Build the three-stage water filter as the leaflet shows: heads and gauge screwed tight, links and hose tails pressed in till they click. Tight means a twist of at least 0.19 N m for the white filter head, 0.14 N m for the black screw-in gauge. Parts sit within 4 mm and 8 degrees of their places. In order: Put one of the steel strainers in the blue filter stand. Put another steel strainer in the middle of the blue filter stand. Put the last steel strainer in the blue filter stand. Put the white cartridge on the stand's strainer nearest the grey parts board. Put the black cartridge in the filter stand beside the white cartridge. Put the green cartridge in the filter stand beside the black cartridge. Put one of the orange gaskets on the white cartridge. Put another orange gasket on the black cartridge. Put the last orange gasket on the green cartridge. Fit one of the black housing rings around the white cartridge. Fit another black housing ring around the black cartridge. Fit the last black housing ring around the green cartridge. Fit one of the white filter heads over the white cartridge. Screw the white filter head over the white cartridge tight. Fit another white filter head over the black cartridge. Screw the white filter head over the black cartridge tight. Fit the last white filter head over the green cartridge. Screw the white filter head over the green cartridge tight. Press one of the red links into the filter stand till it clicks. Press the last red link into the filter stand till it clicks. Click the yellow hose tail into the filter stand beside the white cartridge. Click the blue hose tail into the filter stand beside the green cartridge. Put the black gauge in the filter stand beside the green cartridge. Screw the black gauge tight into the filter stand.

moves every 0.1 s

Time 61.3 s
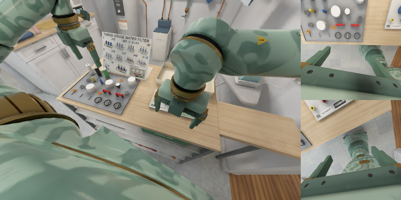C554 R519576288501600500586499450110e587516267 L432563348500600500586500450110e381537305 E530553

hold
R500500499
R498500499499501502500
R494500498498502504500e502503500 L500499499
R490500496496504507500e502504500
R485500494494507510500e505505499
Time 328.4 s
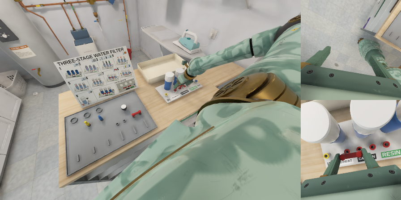C553 R550626377483594529586500550059e599526324 L366563201500600500573500568110e393537140 E457552

hold
R499499500
hold
R500501500
R500507501498500500500
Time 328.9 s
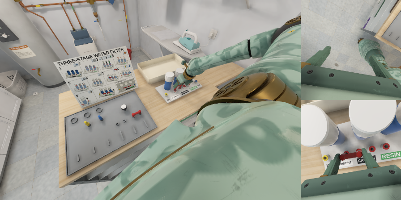C553 R550627379483594530586500550059e599527325 L366563201500600500573500568110e393537140 E457552

R501513501
R500515501
R501513500499500500500
R500511499
hold
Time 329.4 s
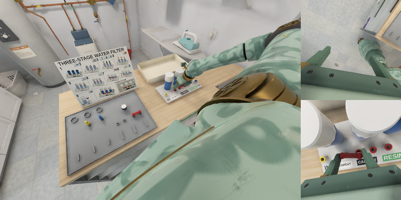C553 R550630380483594529586500550058e598531327 L366563201500600501573500568110e393538141 E457552

hold
hold
R500506499
R500500500
R500495500
R500491499
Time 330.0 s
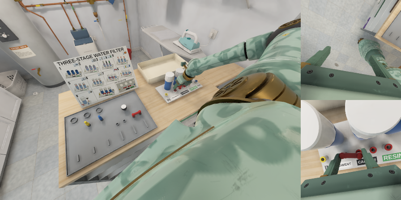C553 R550630379483595527586501550058e598530326 L366563200500600500573500568110e393537139 E457552

R500492498
R500496499
hold
hold
R500505504501502500500
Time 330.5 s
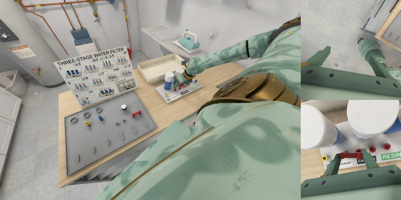C553 R550628379483595527586501550058e598529326 L366563201500600500573500568110e393537140 E457552

R499510506501504500500
R500513504
R500513502
R501512500
hold
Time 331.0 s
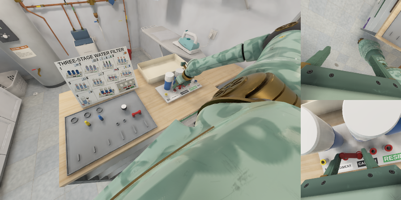C553 R549631382483594530588501547058e598532328 L366563201500600501573500568110e393538141 E457552

R501512500499500498500
hold
hold
R501504500499499499500
R501497500499497499500
